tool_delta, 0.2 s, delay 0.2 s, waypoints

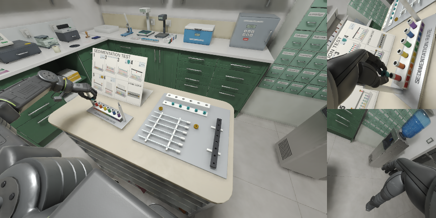R 475 280 69, 0 100 0, 85 0 53, 81, tips 13 -10 103, 18 89 104, 3 90 105, -11 90 102, -24 88 86. L -409 434 527, 4 96 26, -89 16 -43, 10, tips 12 -27 104, 20 -51 105, 5 -50 104, -9 -36 47, -18 -35 43. Base. Head 29 45. Camera 1396, 0 70 71, 100 0 0

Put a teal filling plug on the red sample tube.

R500500500501501500500m500500500 L500498500500500500490t502492497i499507498m500501499r500501501l501501501 B500500500 E500500
